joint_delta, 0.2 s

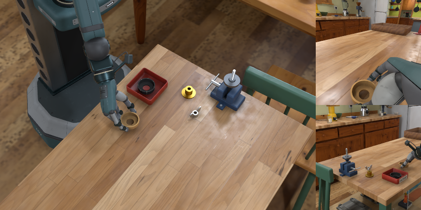R joints 21 23 122 -16 53, 613 -171 27, 53 31 -79, 50 -87 0, 33, tips 15 13 124, 15 78 126, 7 44 66. Torso joints 490. Camera 1205 -592 1165, -42 38 -83, 65 76 2

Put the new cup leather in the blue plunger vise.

R474459484556500485t500508499i501493499m500500498
